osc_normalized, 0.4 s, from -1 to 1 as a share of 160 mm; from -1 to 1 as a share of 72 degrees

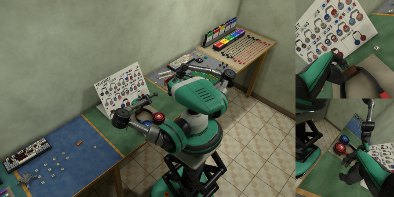R 380 -198 151, 0 -1 -100, 3 100 -1, 26, tips 15 26 124, 24 68 126, 6 67 126, -10 40 66, -21 39 60. L 517 41 58, 6 -1 -100, -100 3 -6, 19, tips 15 -30 125, 23 -63 126, 6 -64 126, -10 -41 66, -22 -39 60. Base. Camera -488 874 1426, 53 -49 -70, -68 -73 0

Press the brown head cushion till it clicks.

[0.000, 0.000, 0.000, 0.000, 0.000, 0.000, 0.45, 0.000, 0.000, 0.000, 0.000, 0.000, 0.000, 0.000, 0.000, 0.000, 0.000, 0.000, 0.000, 0.000, 0.000, 0.000, -0.004, -0.005, -0.002, 0.000, 0.000, 0.000, 0.83, 0.000, -0.005, -0.009, 0.000, -0.007, -0.009, 0.000, -0.001, -0.009, -0.001, 0.001, -0.011, 0.003, 0.000, -0.011, 0.000, 0.000, 0.000]
